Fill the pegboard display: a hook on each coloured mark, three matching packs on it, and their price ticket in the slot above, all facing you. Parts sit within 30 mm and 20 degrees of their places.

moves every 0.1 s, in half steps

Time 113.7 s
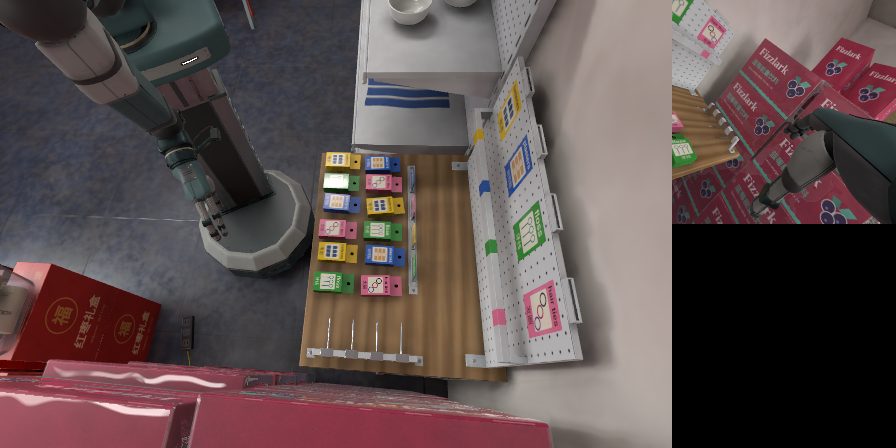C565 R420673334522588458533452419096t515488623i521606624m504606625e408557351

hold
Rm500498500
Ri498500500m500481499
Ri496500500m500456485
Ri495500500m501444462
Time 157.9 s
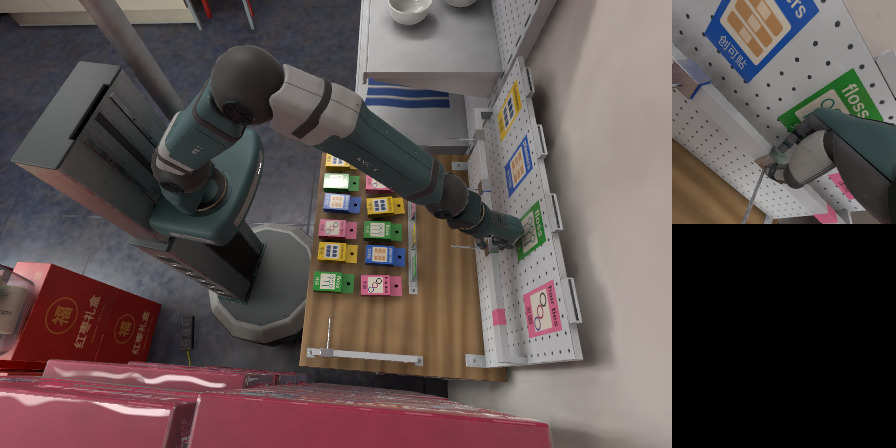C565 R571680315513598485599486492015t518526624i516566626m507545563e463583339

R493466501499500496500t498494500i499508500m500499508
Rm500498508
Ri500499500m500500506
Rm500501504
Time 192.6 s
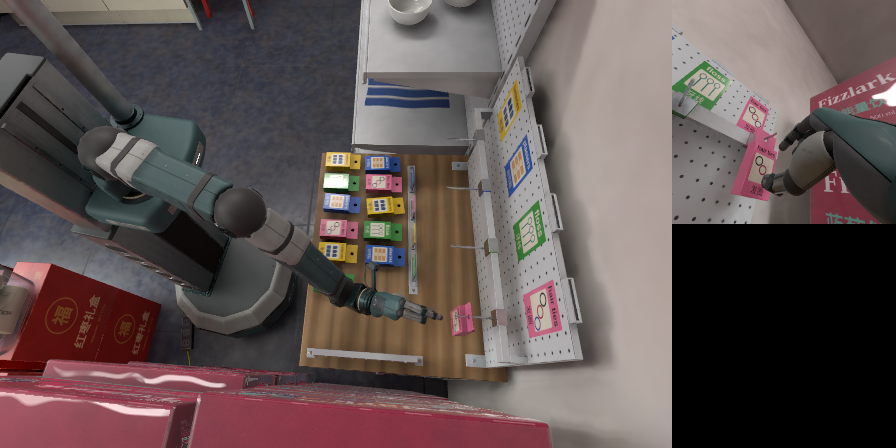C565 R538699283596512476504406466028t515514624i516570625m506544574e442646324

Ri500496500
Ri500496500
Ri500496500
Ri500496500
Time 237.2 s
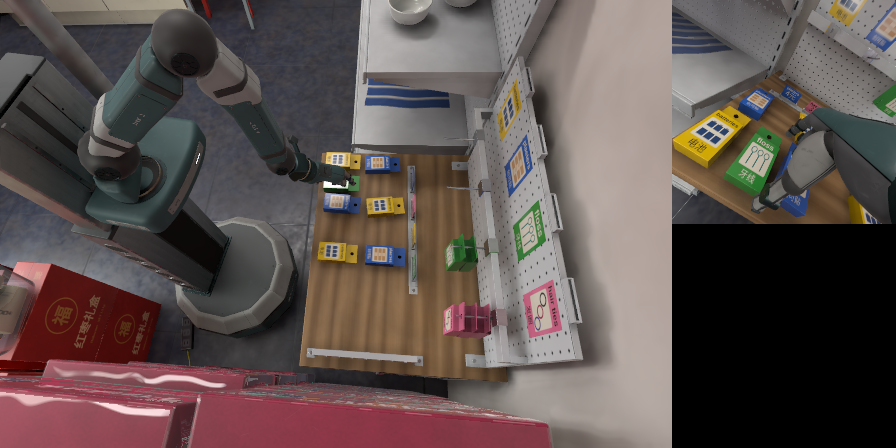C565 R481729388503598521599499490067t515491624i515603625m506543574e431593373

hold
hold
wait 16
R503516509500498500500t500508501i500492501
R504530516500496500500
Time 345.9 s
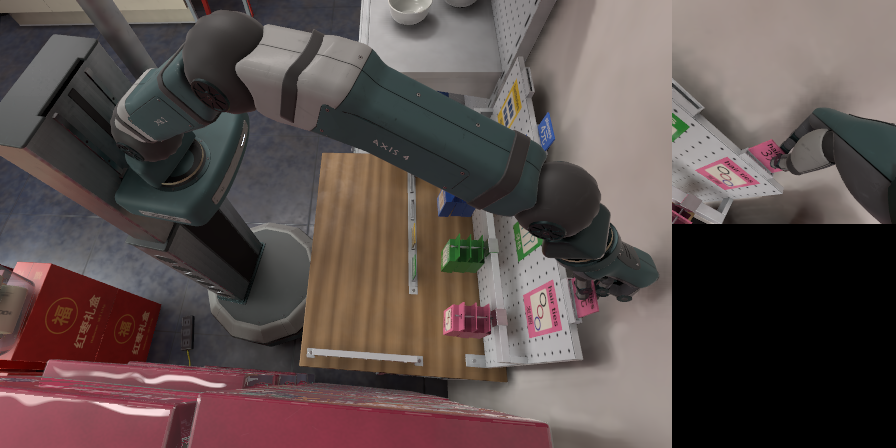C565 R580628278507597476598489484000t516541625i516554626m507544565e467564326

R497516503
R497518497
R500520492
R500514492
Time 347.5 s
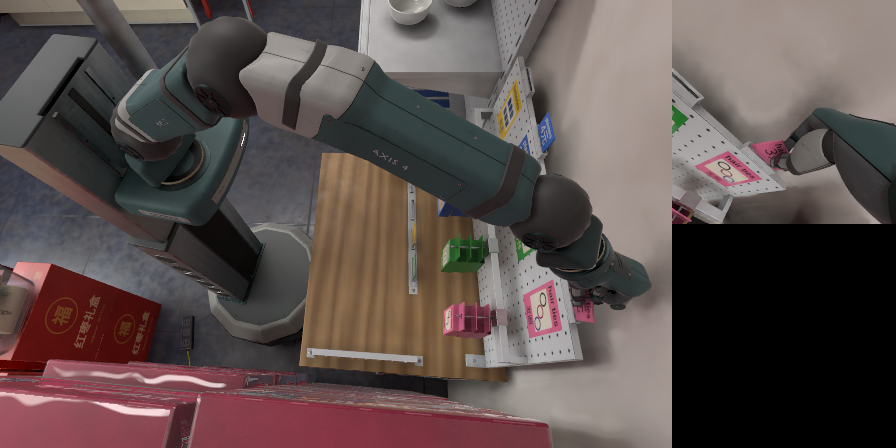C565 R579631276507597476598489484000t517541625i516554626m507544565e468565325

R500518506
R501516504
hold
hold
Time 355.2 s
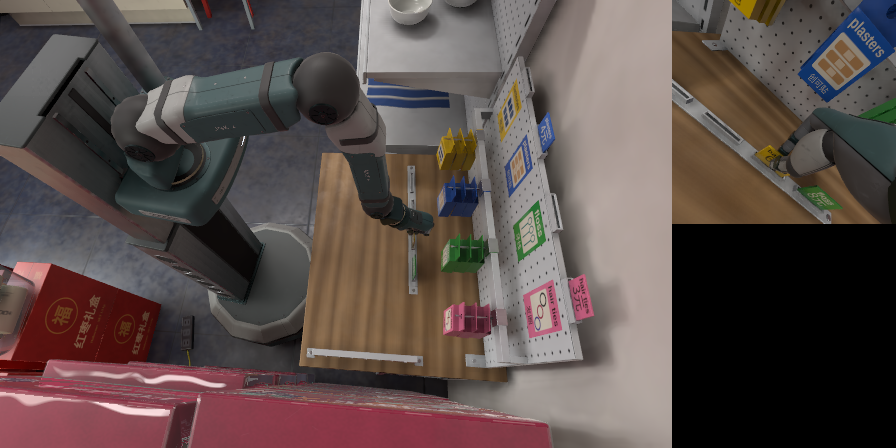C565 R539732347500600500600500493000t515538625i517551625m507543569e488594346

R501490510
R500492506m500500497
R500488503
R500478503
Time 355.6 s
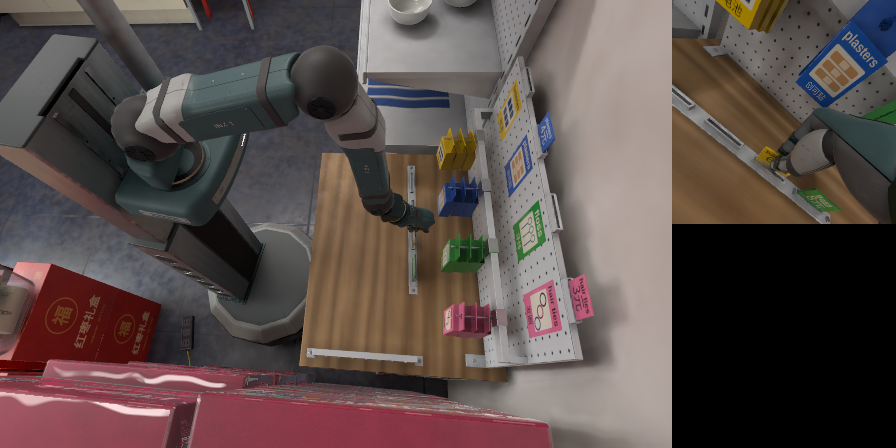C565 R539730348500600501600500492000t515538625i517551625m507543566e488592347

R498464504m500501499
R491438508
R483408514501500499500
R484386524504500499500
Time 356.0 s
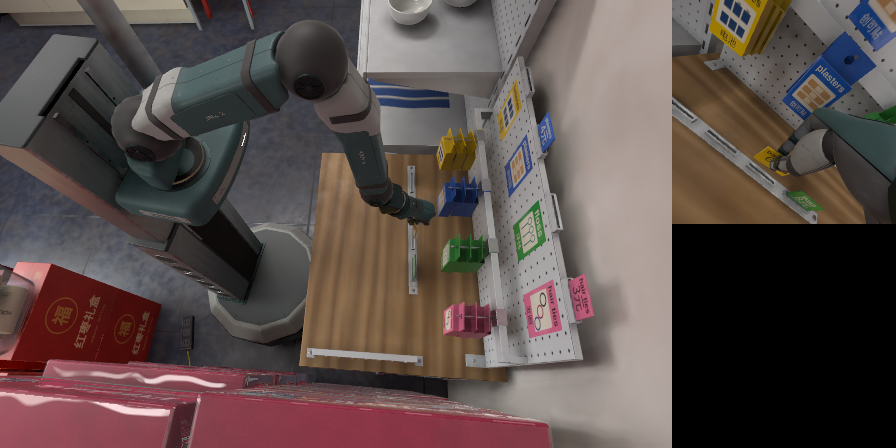C565 R537718350501600502600499493000t515538625i517551625m507544565e483581348

R489376535504500499500
R499372542506498497500
R504372545507498499500
R507372546507500499500
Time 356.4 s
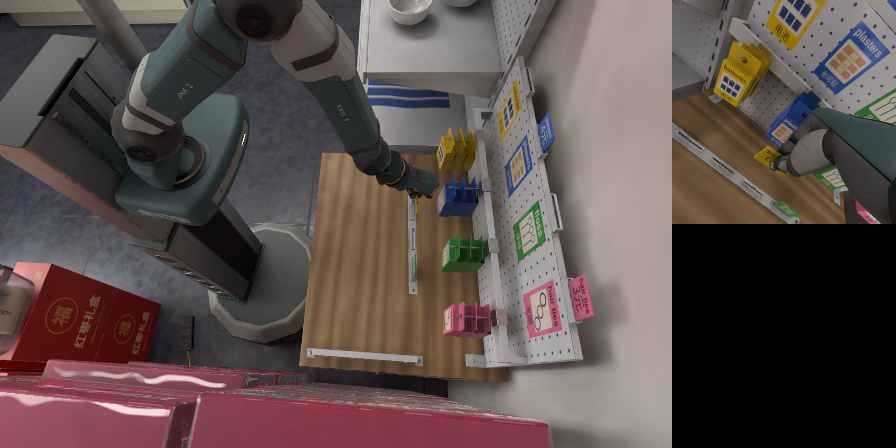C565 R536692357502600505600498493000t515538625i517551625m507544565e470560353

R510372546507500499500
R508374547507500499500
R508374547507500499500t502511497i500496499
R514374547509500497500
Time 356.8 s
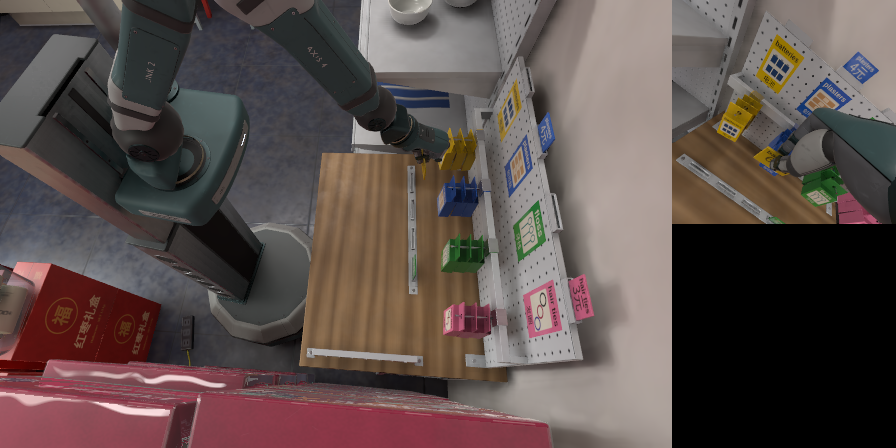C565 R538666367504599511600497493000t515538625i517551625m507544565e453546356

R525376547509500497500
R540380548509500497500
R555388547507502499500t502509497i501493498
R572398545507502499500
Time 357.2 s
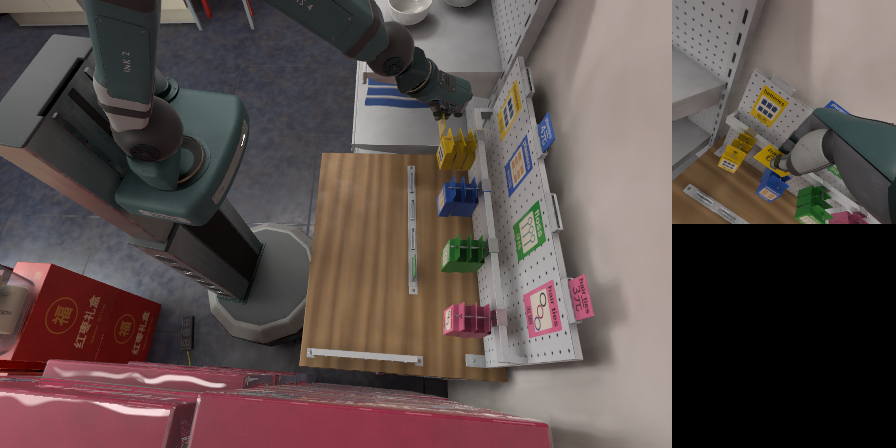C565 R546641376506599516600496492000t515540625i516553626m507544565e442540357

R588410544509504497500
R603426540509504497500
R612438537509506497500
R618446535509506497500
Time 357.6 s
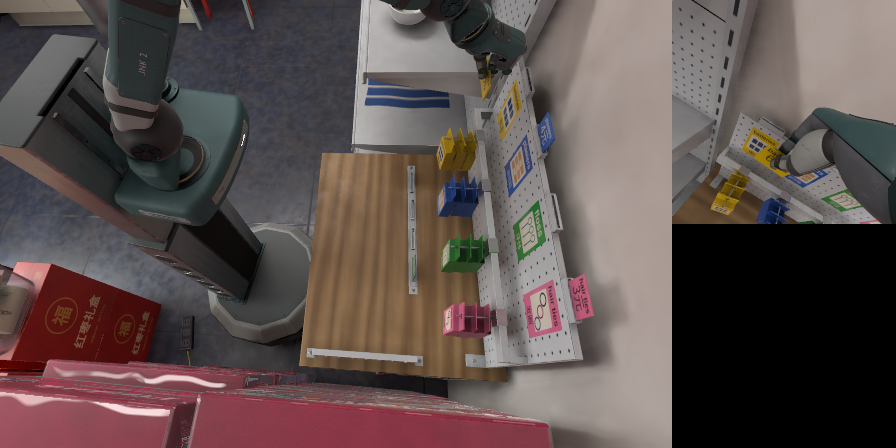C565 R563626383507598521599495490000t515540625i516553626m507544565e451545360

R614452530509506497500
R591478521
R562506510503502497500
R535518503
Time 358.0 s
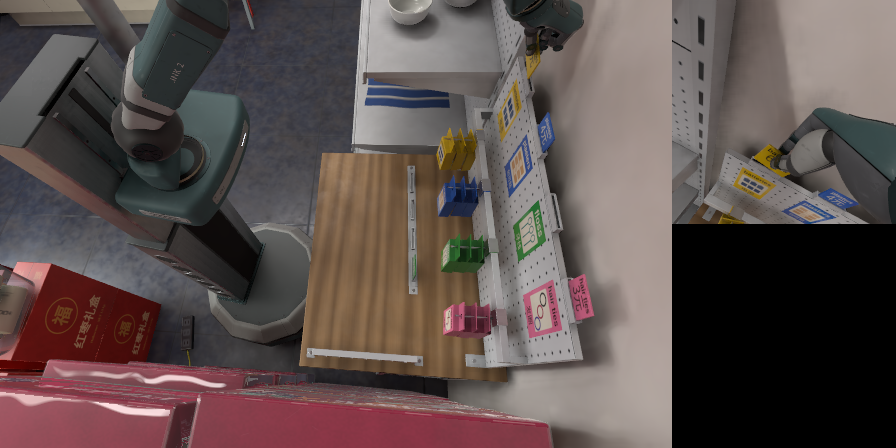C565 R585620389508597524599496486000t515540625i516553626m507544565e465556362

R516516499
R504510499
hold
hold
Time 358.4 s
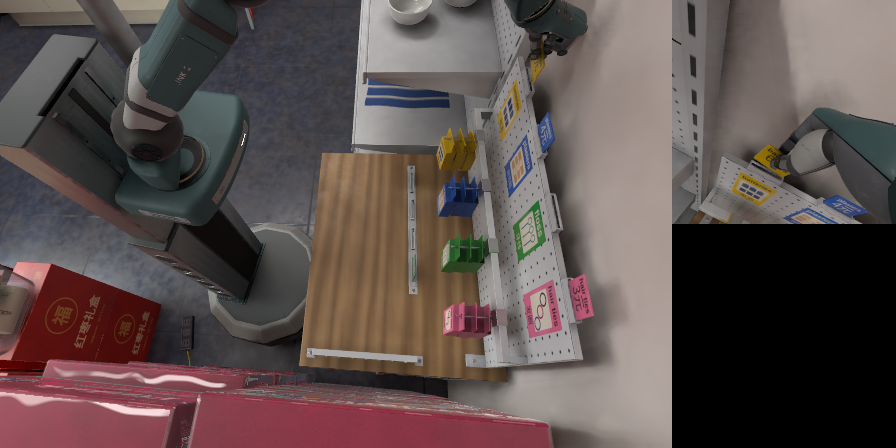C565 R587622389509597525599495486000t515540625i516553626m507544565e467558363

hold
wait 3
R502504496498500504500
R503510494498500507500
R504514496498500507500
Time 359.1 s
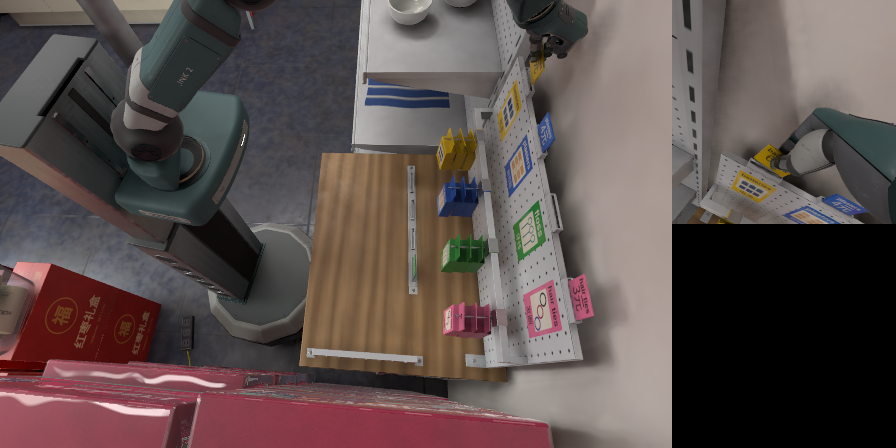C565 R587623389506597524599497486000t515540625i516553626m507544565e468559363

R504514499
R507514499
R507514499
R506516497
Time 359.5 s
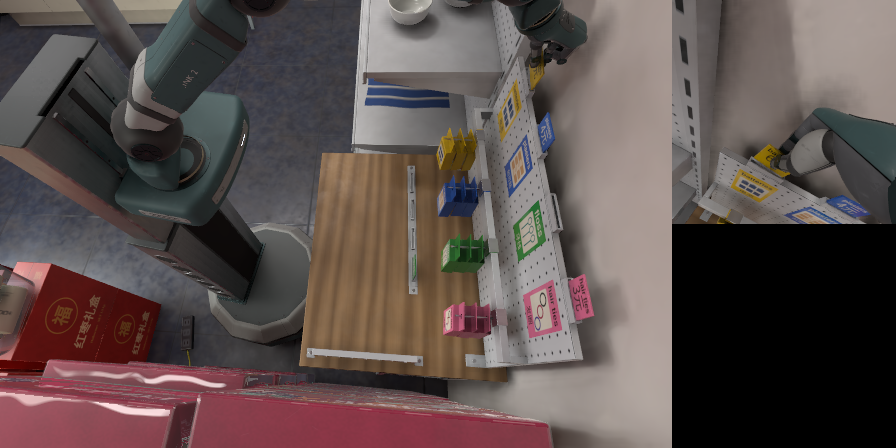C565 R588627389505597524599499486000t515540625i516553626m507544565e470562363

R503514497
R499512499
R497512500
R497510500
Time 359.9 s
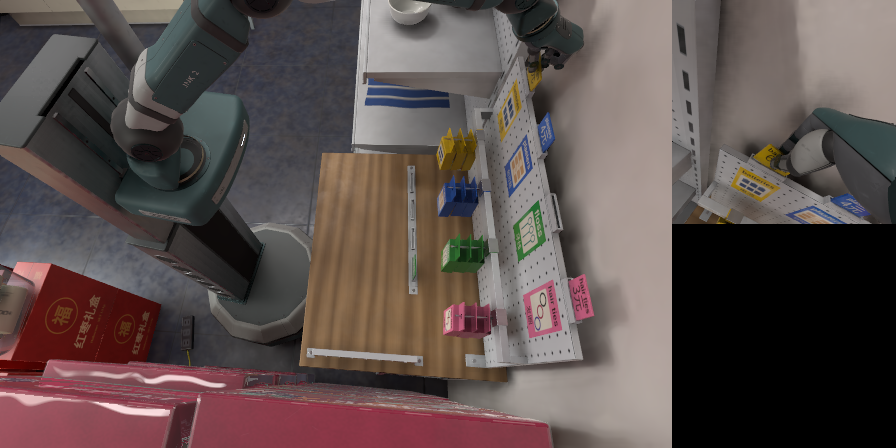C565 R588629389505597524599498486000t515540625i516553626m507544565e471562363

R499506499
R500508503
R501510507
R501510507
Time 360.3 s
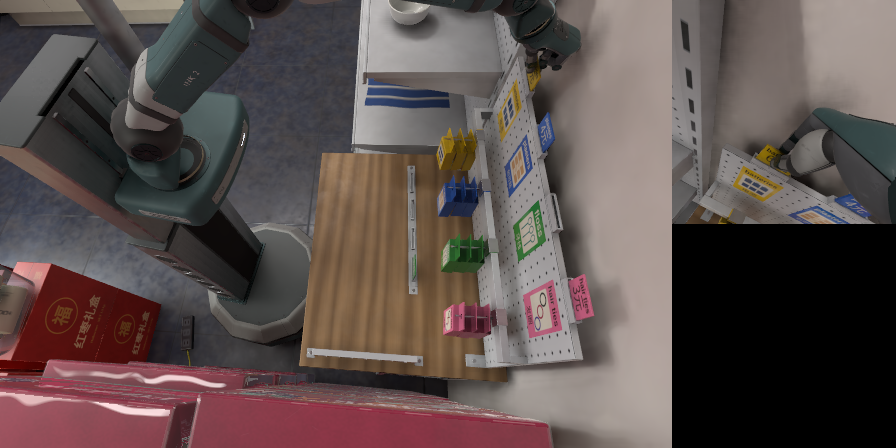C565 R588630389505597524599498486000t516540625i516553626m507544565e471563363

hold
hold
R500500500
hold
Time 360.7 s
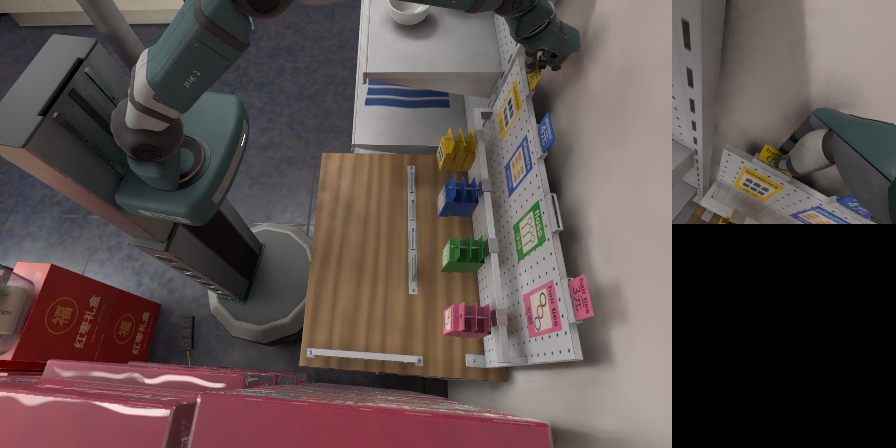C565 R588631390505597524599498486000t516540625i516553626m507544565e471563363

hold
Rt501505499i501496499
Rt500501500i500501500
Rt500498500i500502500
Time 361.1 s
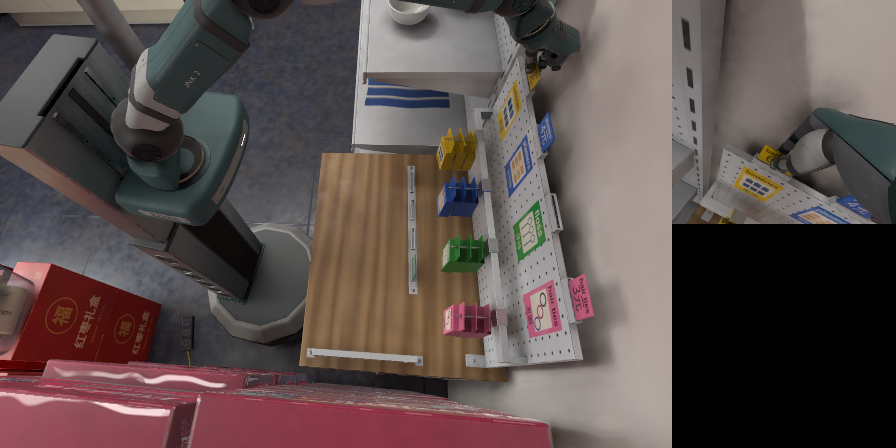C565 R588631390505597524599499486000t516539625i516554626m507544565e471563363

Rt500496499i499504500
Rt500490499i498514500m500500502
Rt500489499i498515499m500499506
Rt500493499i499511498m500500506
